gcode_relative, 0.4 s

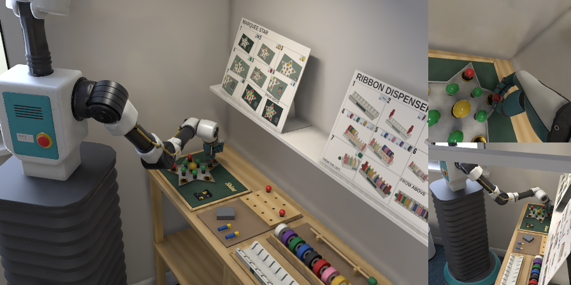R 587 -357 54, 0 -1 -100, 100 1 0, 16, tips 15 31 124, 24 62 125, 6 62 125, -10 43 57, -22 42 52. Base. Camera -1188 -743 1160, 85 18 -49, 21 -98 1

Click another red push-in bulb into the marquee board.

G91 G1 X0.8 Y0.5 Z-6.4 A0.0 B0.0 C0.0 S0.0
M100 (thumb) 0.4 11.1 -4.1
M100 (index) 0.0 -5.0 -2.2
M100 (middle) 0.1 -5.9 -2.6
M100 (ring) 0.1 -0.2 0.9
M100 (little) -0.3 -1.0 0.9
